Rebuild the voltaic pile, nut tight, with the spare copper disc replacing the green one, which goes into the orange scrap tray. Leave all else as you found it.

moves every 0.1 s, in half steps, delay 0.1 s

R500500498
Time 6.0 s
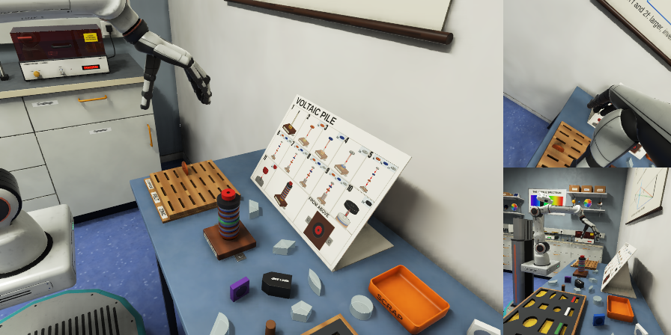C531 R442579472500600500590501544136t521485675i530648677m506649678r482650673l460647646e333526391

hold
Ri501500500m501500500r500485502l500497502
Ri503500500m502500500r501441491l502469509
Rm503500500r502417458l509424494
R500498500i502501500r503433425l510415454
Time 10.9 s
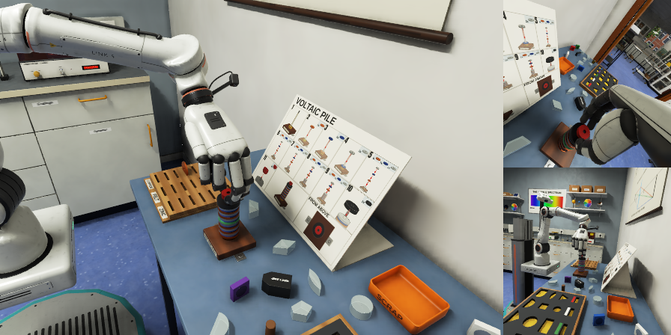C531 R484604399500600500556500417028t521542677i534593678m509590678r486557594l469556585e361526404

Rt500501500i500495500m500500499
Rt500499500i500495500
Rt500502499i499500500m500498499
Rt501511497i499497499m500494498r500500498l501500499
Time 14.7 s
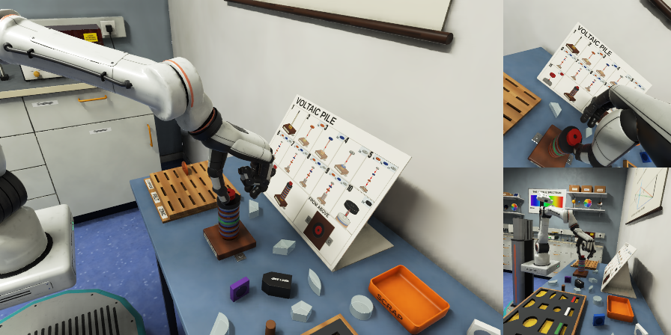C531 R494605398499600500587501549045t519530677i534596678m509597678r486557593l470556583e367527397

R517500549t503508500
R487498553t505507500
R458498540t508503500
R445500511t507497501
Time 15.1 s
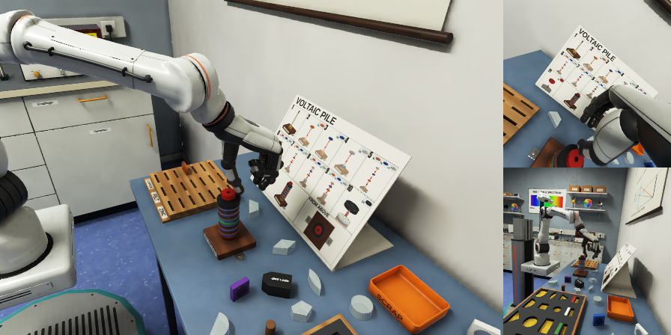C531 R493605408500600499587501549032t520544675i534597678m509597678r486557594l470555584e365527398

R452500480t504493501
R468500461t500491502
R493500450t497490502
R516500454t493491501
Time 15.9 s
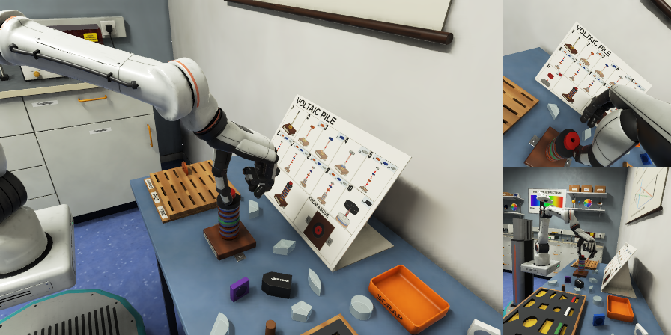C531 R495605400499600500587501549048t516528677i534597678m509597678r486557594l470555584e368528397

R493498553t502510499
R466498545t507508499
R446500519t511501500
R447500489t509495502
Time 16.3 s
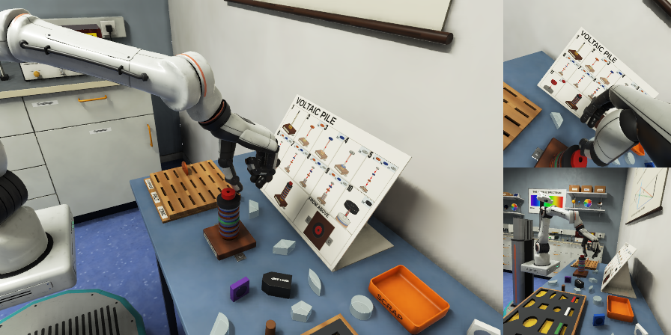C531 R491604408500600499587500549028t520547674i534597678m509597678r486557594l470555584e363526399

R462500463t505489503
R487500451t499487503
R511502451t495488502
R533500463t490492501
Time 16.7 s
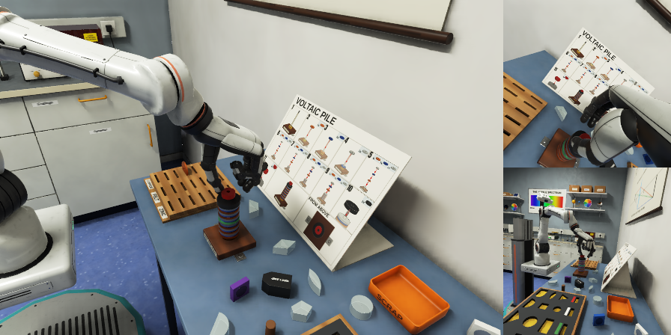C531 R487604400500600500587500549045t530531678i534597678m509597678r486557594l470555584e360526398

R547500488t489501500
R546500516t492506499
R528498542t496509499
R501496552t501510499
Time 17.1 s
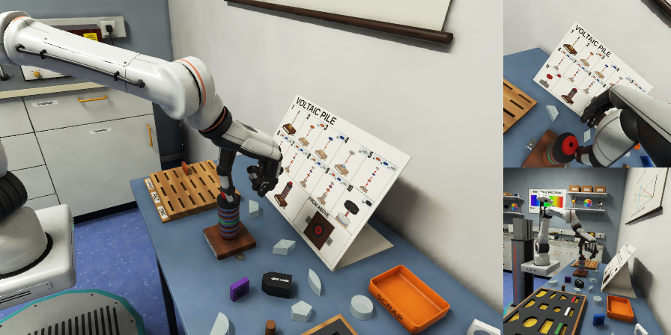C531 R496604402499600500587501549047t513529677i534597678m509597678r486557594l470555584e369528397

R470496549t506509499
R448500529t511504500
R445500493t511495501
R459502466t506491502
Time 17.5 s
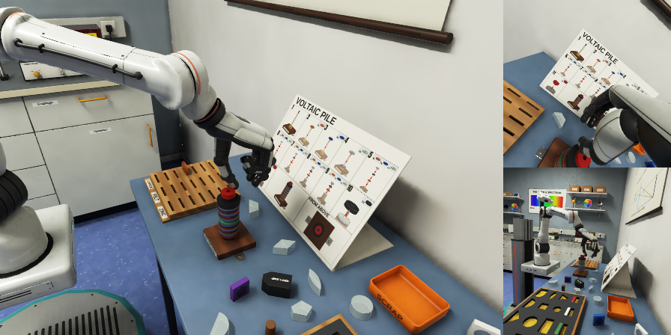C531 R489604408500600499587500549029t524547674i534597678m509597678r486557594l470555584e360526399

R481500452t501488503
R508500453t496488502
R530500459t490491502
R544500480t489499500
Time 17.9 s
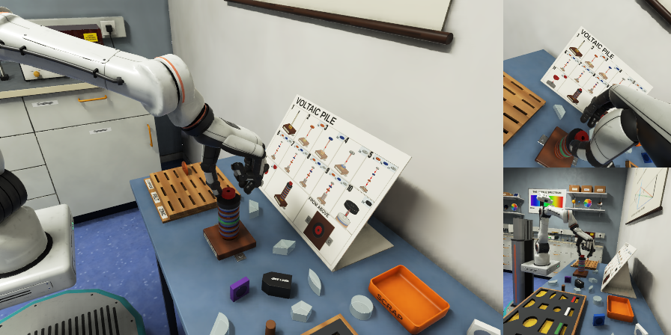C531 R489604399500600500587500549049t527527678i534597678m509597678r486557594l470555584e362526397

R547500510t491506499
R534500537t495509499
R505498554t499510499
R477498552t504509499
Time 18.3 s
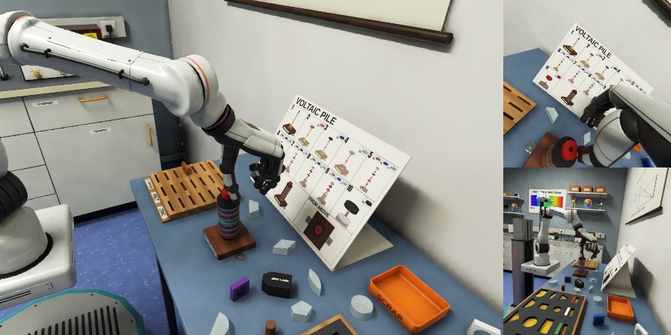C531 R496604404500600499587501549041t510534676i534597678m509597678r486557594l470555584e368528397

R453498531t511505500
R444500499t511497501
R455502472t508491502
R476500454t502486503
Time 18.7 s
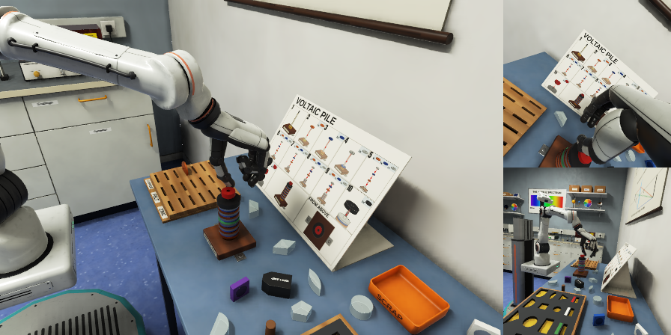C531 R487604406501600500587500549030t527545675i534597678m509597678r486557594l470555584e359526399

R503500449t497487502
R524500456t492489502
R542502480t491499500
R547502506t495503500
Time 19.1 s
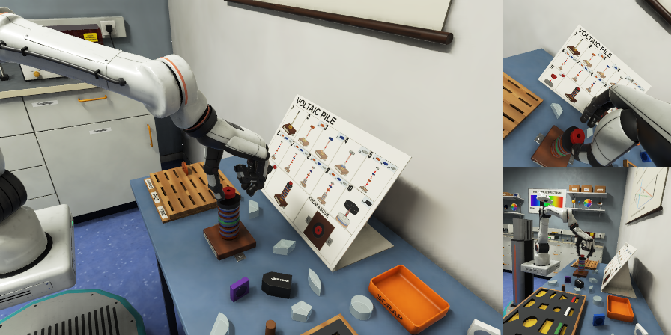C531 R491604398500600500587500549048t521527678i534597678m509597678r486557594l470555584e364527397

R535500535t498506499
R511498549t501506499
R481498550t504506499
R455498536t509502500
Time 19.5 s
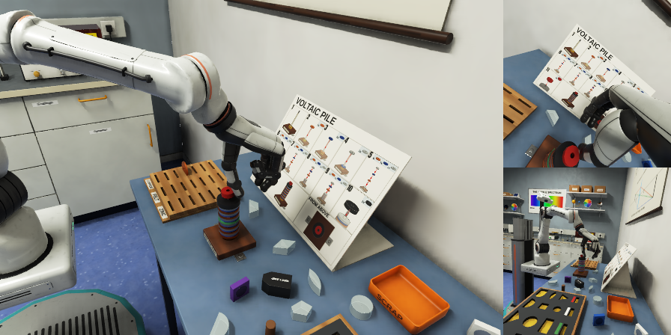C531 R495604406500600500587500550034t515542675i534597678m509597678r486557594l470555584e367527398

R444500505t508495502
R451498474t503492502
R472498456t499492502
R488498453t496494501
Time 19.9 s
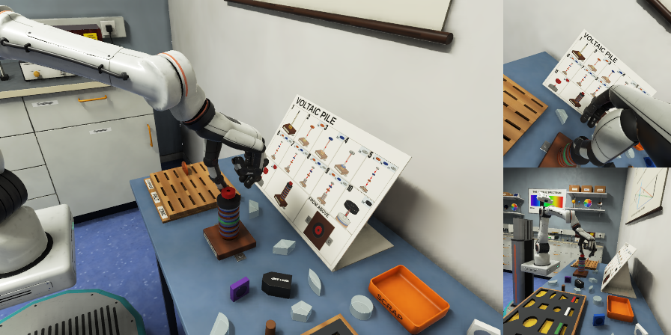C531 R486603404501600500587499549041t526534677i534597678m509597678r486557594l470555584e358526399

R487496467t496498500
R485492485t496500500
R489494495t498502500
R496498498
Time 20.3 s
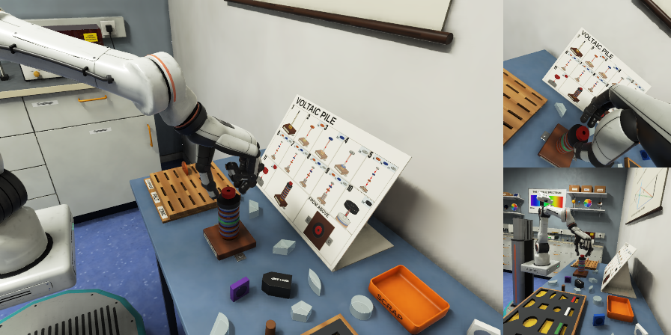C531 R484602399501600500587500549042t521533677i534597678m509597678r486557594l470555584e357526398

Rt500503499
hold
Rt500506500i500497501m500496500
R500502500t500504500m500495500
R500504500t500504500i500496500m500495500
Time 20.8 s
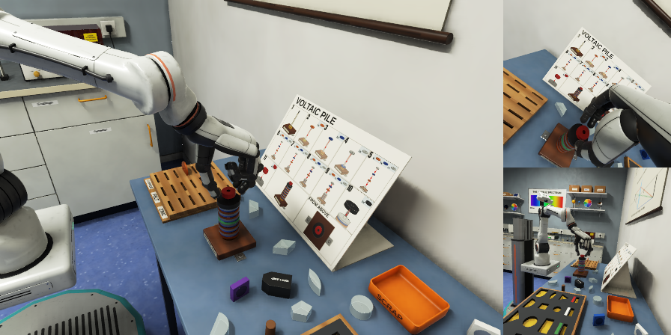C531 R484603399500600500587500549033t521539677i534594678m509594678r486557594l470555584e357526398

R498504500t500505500i500494500m500495500
Ri500494500m500495500
Rt500504500i500494500m500495500
Rt500502499i500498499m500499499
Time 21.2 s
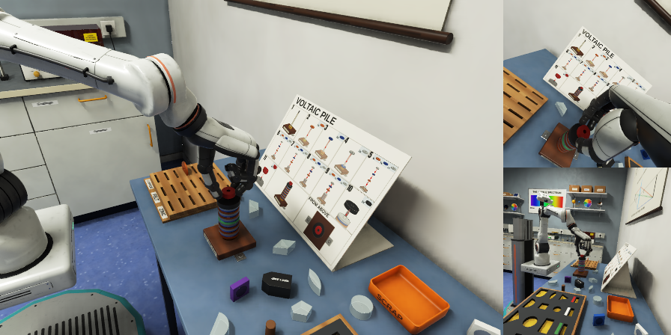C531 R484603399500600500587500549025t521542677i534589679m509589678r486557594l470555584e357526398

Rt501508498i499496499m500498499r500500498l501500499
Rt501514496i499494498m500495498r500500496l501501496
Rt501516496i499492498m500494498r500500496
Rt501514496r500500496l501501496
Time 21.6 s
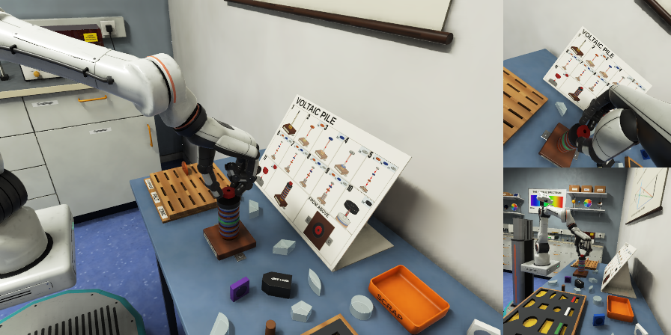C531 R484603399500600500587500549023t521544676i534589678m509588678r486557590l470556581e357526398

Rt501514496i499491497m499493497r500500496l501501497
R500498500500492500500r500501496l501501497
R500498500500472500500r500501496l500501497
R498500500500452500500
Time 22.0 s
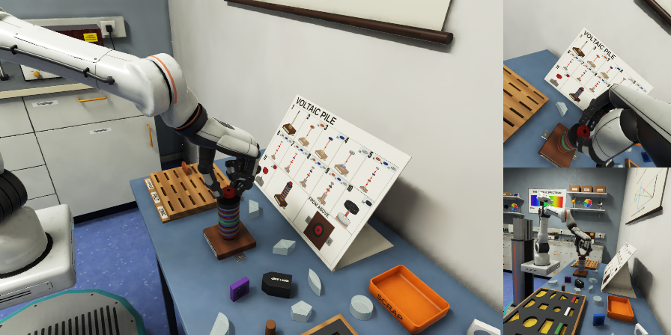C531 R484603399500600500582500557022t521544676i534588678m508588677r486558585l470558577e359526398

R498500498500436500500t502515496m500494498r500501496l500501497
R500500498500424502500
R500500498500418502500r500501497l500501497
R500500500500420504500i498492498r499502498
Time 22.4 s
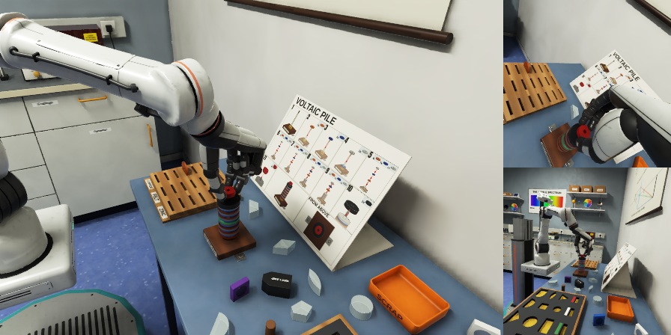C531 R484603399502600499540500592022t521544676i534588678m509588677r486559582l469559573e375530393

R500498500500432504500
R500496500500448504500
R498480502500474504500t501515496r500501499
R493466507500498504500
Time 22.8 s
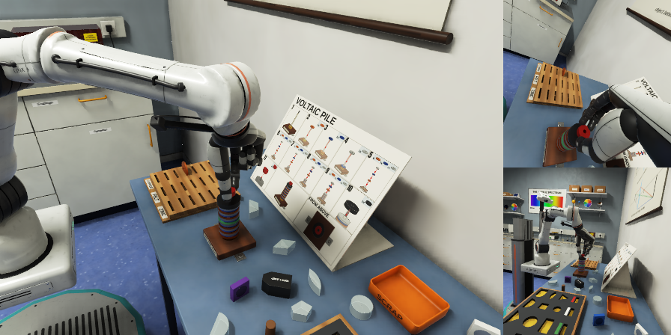C531 R484601399501600499502501600022t522544676i534588678m509587677r486560580l469559572e387536390

R480472524500522502500
R470490541500540502500
R461506552500550500500
R457518556502554498500
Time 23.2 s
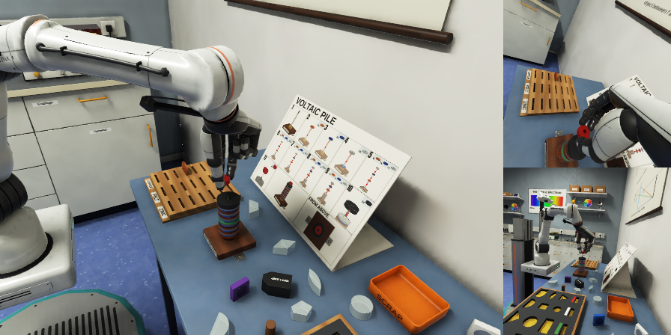C531 R479599407499600499527501596022t522544676i534588678m509588677r486561580l469559572e374530395

R457526558502554498500
R457532556500554498500
R459538556500552496500
R459544556502552496500
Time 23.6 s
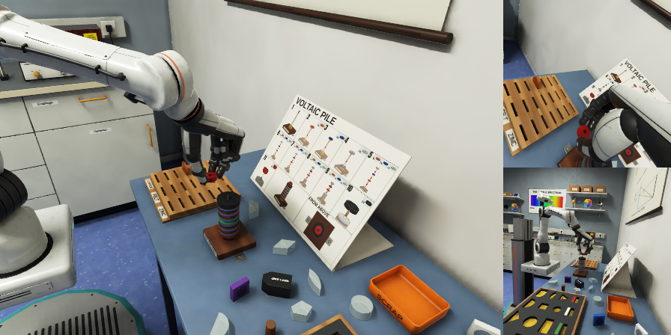C531 R470606419499600499564502577022t522544676i534588678m509588677r486561580l469559572e352525400

R461546554502550496500
R462546550500546496500
R468544541500540498500
R473548535502532498500
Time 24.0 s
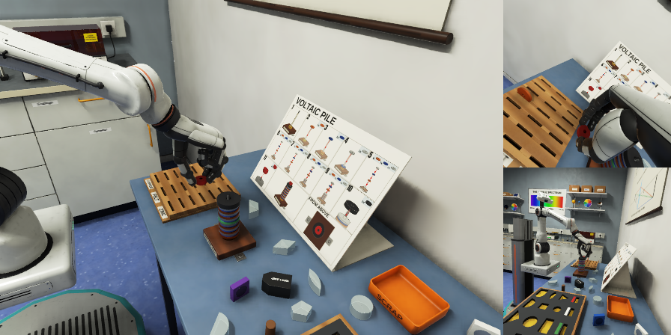C531 R462617430499600499587501550022t522544676i534588678m509588677r486561580l469559572e338525400

R484552524502520498500
R493554511500510498500
R496552504
R498544500
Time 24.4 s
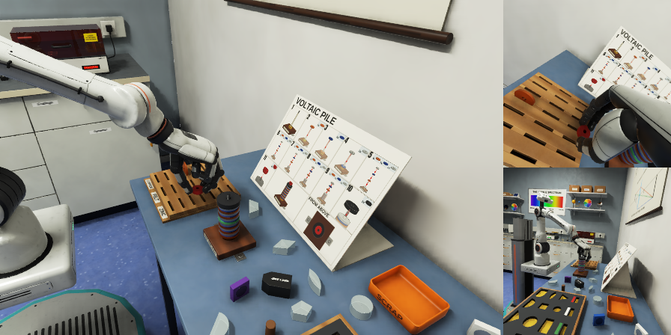C531 R460629433500600499591501541022t522544676i534588678m509588677r486561580l469559572e338525399

R498526498
R498510498
hold
R500498500
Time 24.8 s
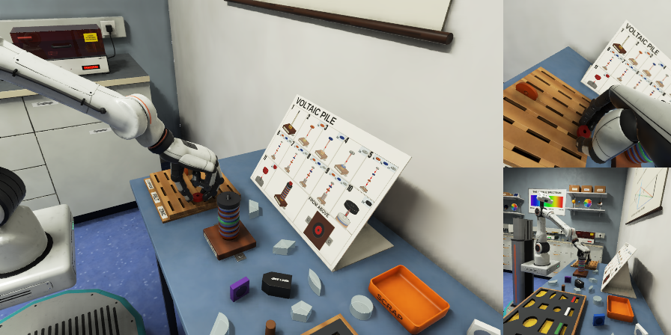C531 R460632433500600500591500541022t522544676i534588678m509588677r486561580l469559572e339525399

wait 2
Rt500509498i499495499m500497499
R500502500t500501500i500499500m500499500
Rt500499500i500501500m500501500
Rt500499500i500502500m500501500
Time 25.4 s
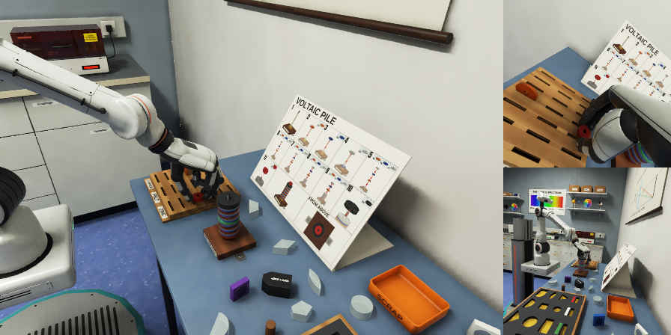C531 R460632433500600500591500541024t521543677i534589679m509588678r486561580l469559572e339525400

Rt500499500i500502500m500502500
R500496498t500498500i500503500m500503500
R500480498t500492500i500508500m500508500r500499502l501498503
R502460496t500487500i500512500m500513500r500495505l500498505
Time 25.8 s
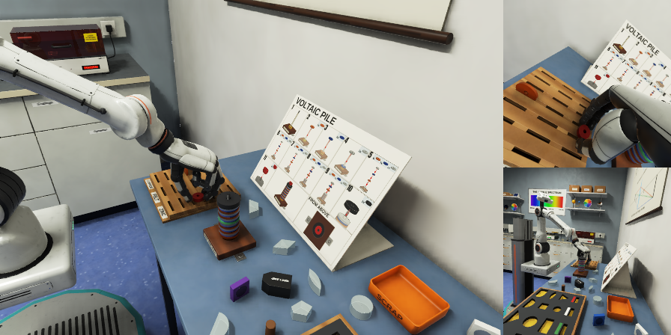C531 R460632433500600500591500541030t521541677i534592679m509591678r486561580l469559572e339525399

R505448489500502500500t500484500i500515500m500516500r500498508l501496506
R514444479500504500500i500512499m500512500r500499506l501498507
R523446466500504500500m500507500r500500504l501500505
R532446453500506500500r500500503l500501504
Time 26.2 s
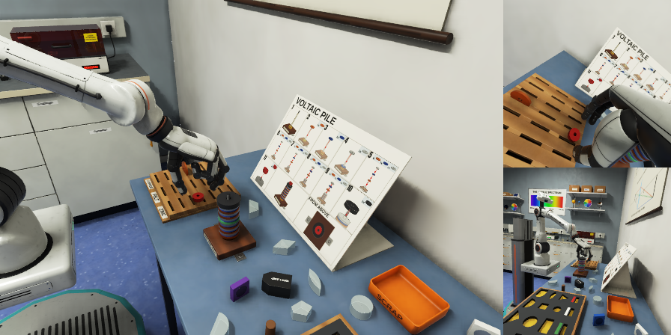C531 R462621430501600500592499539063t521524677i534609678m509609678r486557588l470555580e336525399

R539444442500508502500r500500503l500500503
R542440438498510500500r500500503
R540442438498510500500r500500503
R535450445500508500500l501500501
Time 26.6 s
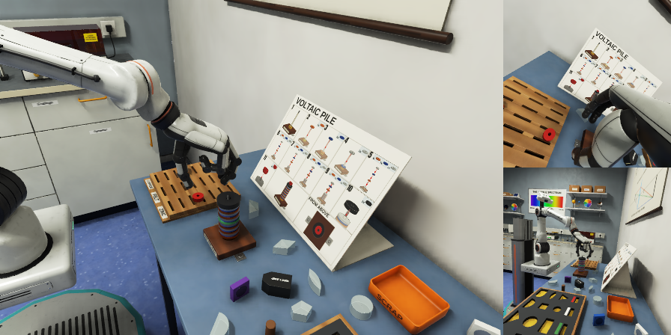C531 R471608417500600500594500533066t521523677i534610678m509610678r486557592l469555584e340525401

R535460448498508500500
R534470451498508500500
R534482451498508500500
R534496451500506498500
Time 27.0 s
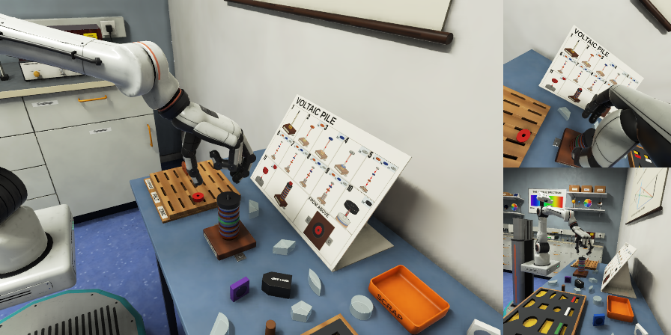C531 R479600406500600500596500528066t521523677i534610678m509610678r486557594l470555585e347525400

R525522464500504498500
R514544479
R503554494498502500500
R500556500
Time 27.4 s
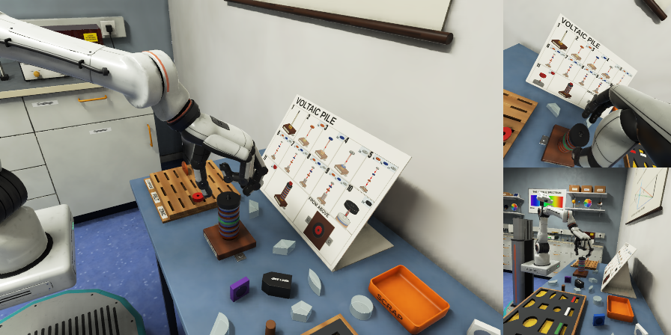C531 R484606399500600500597500525066t521523677i534610678m509610678r486557594l470555585e353525400

R498548502
R498538500
R498520500500500498500
R498506500
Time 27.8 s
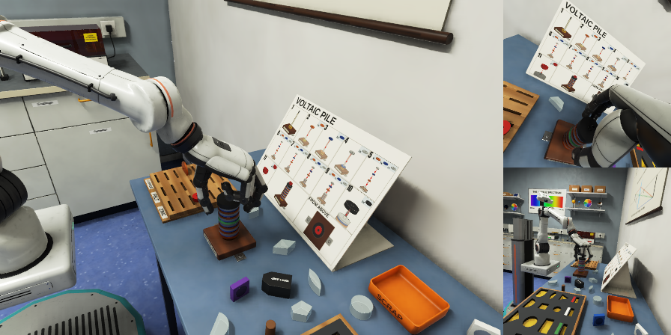C531 R484616399499600500597501525066t521523677i534610678m509610678r486557594l470555585e354525399

hold
hold
R498508500t500505500i500496500m500495500
R498516500
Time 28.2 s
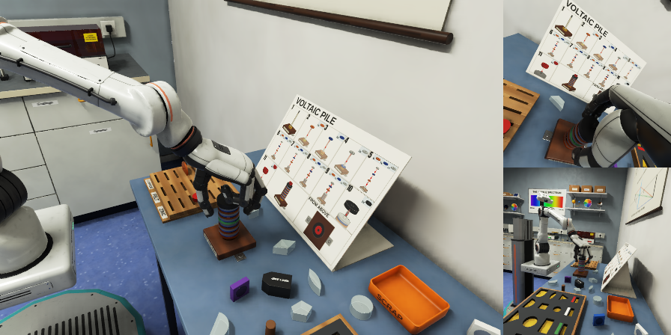C531 R484616399500600500597500525066t521523677i534610678m509610678r486557594l470555585e354525399

R500514500t500505500i500496500m500495500
R500510500t500504500i500496500m500495500
R498504500t500504500i500496500m500495500
Rt500504500i500496500m500495500
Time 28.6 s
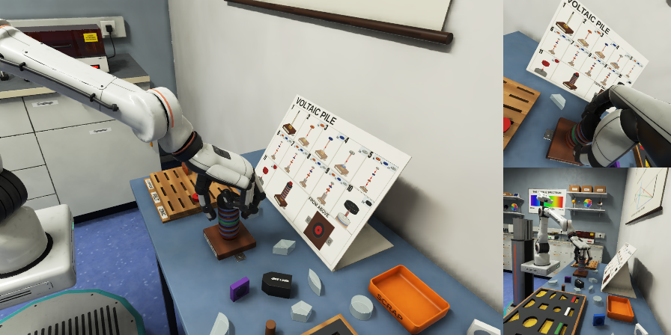C531 R484620399500600500597500525053t521529677i534604678m509603678r486557594l470555585e355525399

Rt500504500i500496500m500495500
Rt500504500i500496500m500495500
Rt500505500i500496501m500501500
Rt500500499i500496501
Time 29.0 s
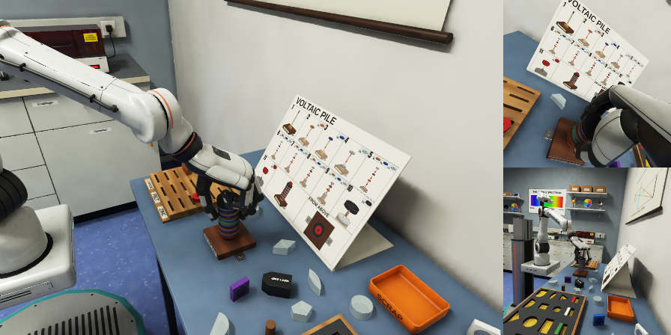C531 R484620399500600500597500525045t521533677i534600678m509599679r486557594l470555585e355525399

Rt500504499i500499500m500496499
Rt501512498i499496498m500492498r500500497l500500497
Rt501519496i499492497m500489497r500500496l501500496
Rt501520496i499491498m500489497r500500496
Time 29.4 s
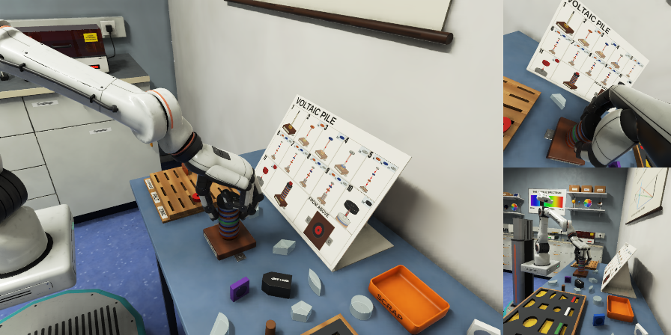C531 R484620399500600500597500525042t521535677i534599678m509598678r486557591l470556582e355525399

Rt501520495i499491498r500500496l501501496
Rr500500496
R498492500t502520495r500501496l501501497
R498484500r500501496l500501497
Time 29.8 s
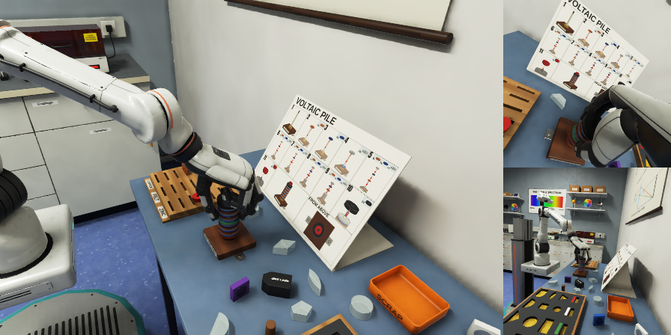C531 R483619399500600500597500525041t521536676i534598678m509598678r486557586l470557578e355525399

R500474500
R500472500m499489496r499501496l500501497
R498478500
Rr499501497l500501497
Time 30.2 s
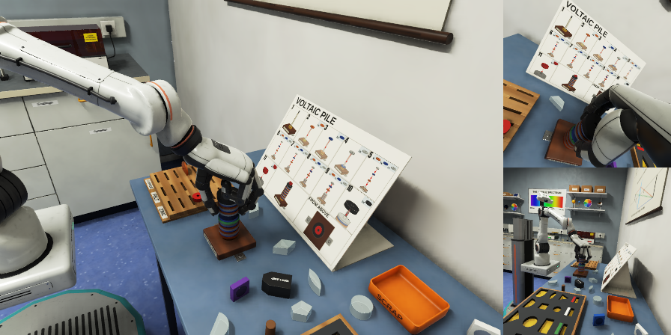C531 R484615399500600500597500525041t522536676i534598678m508598678r486558582l470558574e353525400

hold
Rr500502499l500501498
R500494500
R500480500r500502499
R498462500
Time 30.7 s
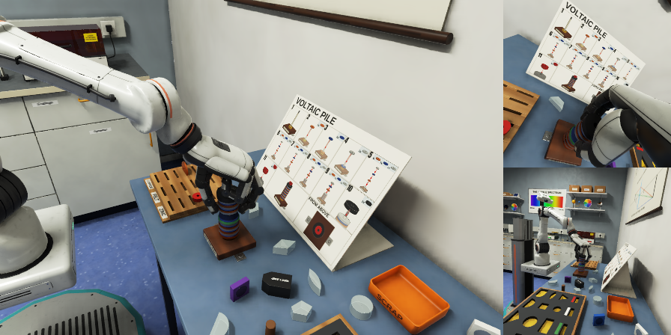C531 R484614399500600500597500525041t522536676i534598678m508598678r486560580l469559572e353525400

R498446500
R498438500
R493440507500498500500
R485450515
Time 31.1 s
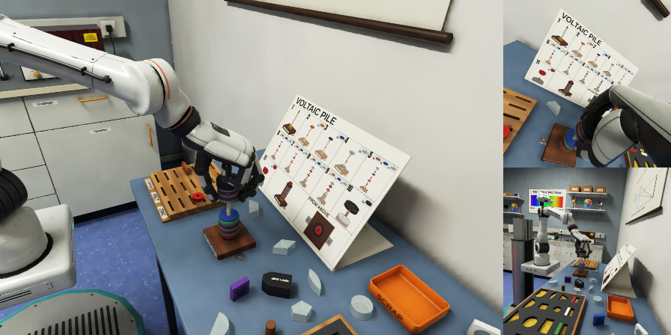C531 R484603399500600500597500525041t522536676i534598678m508598678r486561579l469559572e350525400

R478468526500494500500
R471484535500492500500
R471504535500492502500
R473520533500494502500
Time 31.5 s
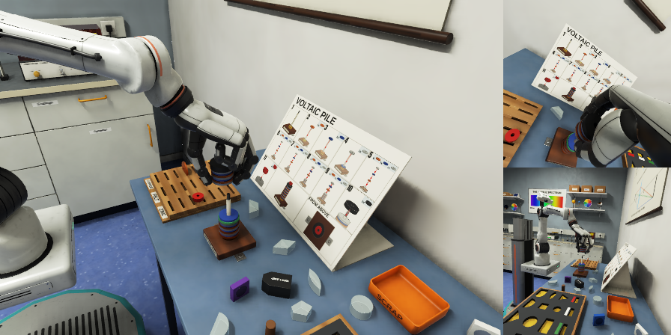C531 R478598406501600499596500529041t522536676i534598678m508598678r486561579l469559572e345525401

R473538533500494500500
R471550535502492500500t500519496
R466564539502492500500
R464570544500492500500
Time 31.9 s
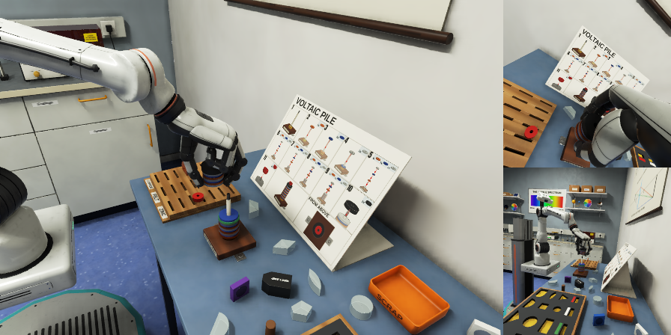C531 R472608413500600499594500534041t522535677i534598678m508598678r486561579l469559572e341525401

R464568542500490500500
R471558535502492500500
R478540526502494500500
R484526520
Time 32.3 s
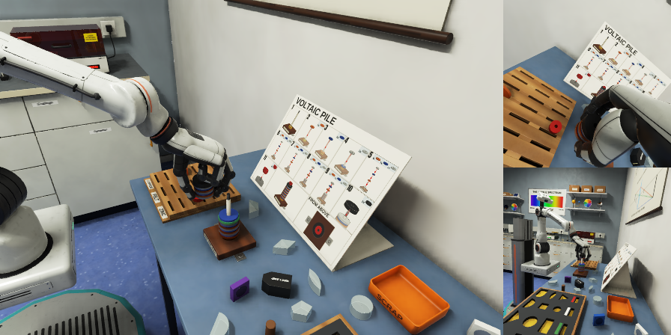C531 R465623422500600499592500540041t521535677i534598678m508598678r486561579l469559572e339525400

R491510509
hold
hold
R500496498
